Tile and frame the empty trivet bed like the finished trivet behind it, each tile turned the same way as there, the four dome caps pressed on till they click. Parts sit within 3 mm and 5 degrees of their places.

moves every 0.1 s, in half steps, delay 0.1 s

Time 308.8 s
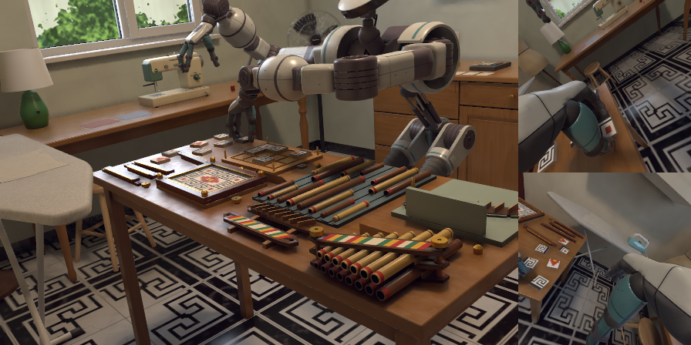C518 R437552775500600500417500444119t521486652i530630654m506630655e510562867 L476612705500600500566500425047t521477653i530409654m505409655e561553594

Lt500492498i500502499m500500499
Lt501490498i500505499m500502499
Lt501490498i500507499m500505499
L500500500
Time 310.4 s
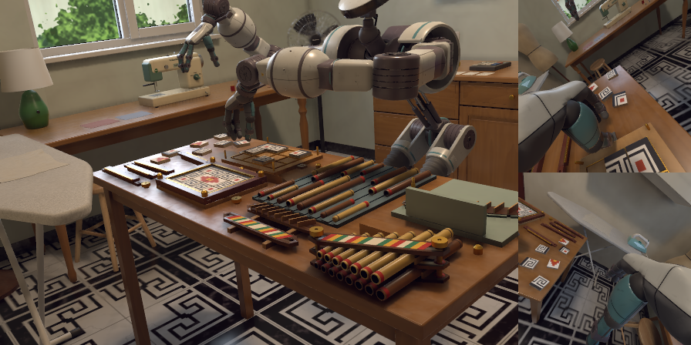C518 R437552774500600500417500444119t521486652i530630654m506630655e510562867 L477602666500600500566500425033t522468653i529415654m506414654e583551578

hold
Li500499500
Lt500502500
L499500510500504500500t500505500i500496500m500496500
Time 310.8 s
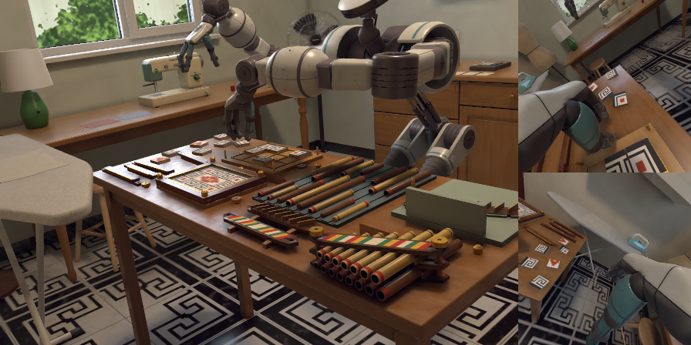C518 R437552774500600500417500444119t521486652i530630654m506630655e510562867 L477602666500600500566500425033t522468653i529415654m506415654e583551578

L499500523500508500500t500508500i500493500m500493500
L497502548500518500500t500510500i500490500m500490500
L496502577500526500500t500508500i500492500m500492500
L494508594500532500500e437510543
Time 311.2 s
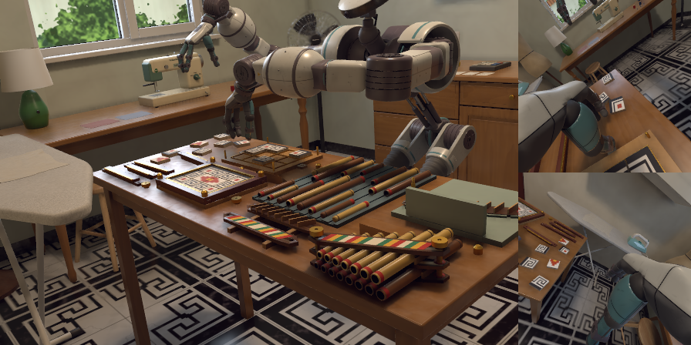C518 R437552774500600500417500444119t521486652i530630654m506630655e510562867 L476602676500600500556500417052t521478653i529406655m506405654e576553582

L493512595500534500500e436510548
L496516571500526500500
L500520543500514500500t500501500
L500514518500506500500
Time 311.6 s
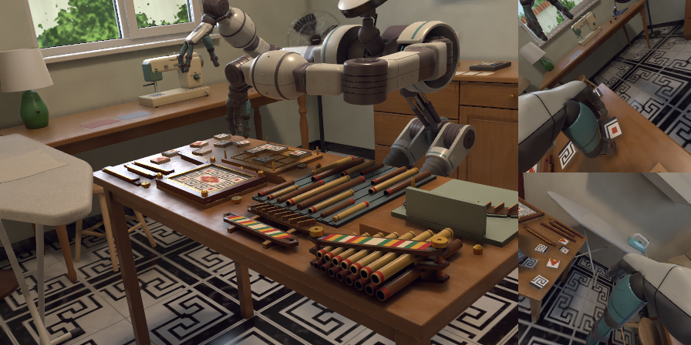C518 R437552775501600500417500444119t521486652i530630654m506630655e511562867 L475605691500600500540500409056t521480653i530404655m506403654e566555589

hold
L500500500
hold
hold
L500506500500502500500
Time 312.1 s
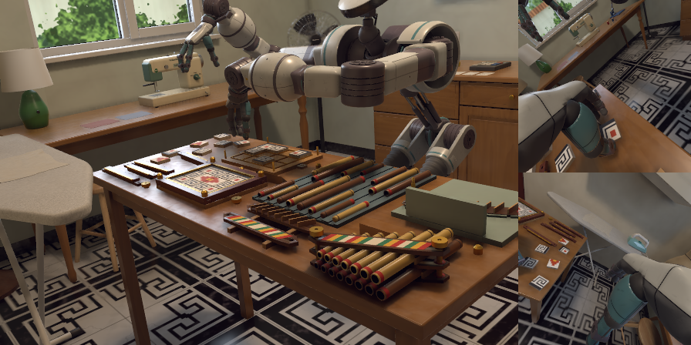C518 R437552775500600500417500444119t521486652i530630654m506630655e511562867 L475606692500600500539500408057t521481653i529404655m506403654e564556591

L499514501
L499524501500502500500
L499530501500502500500
L500526500
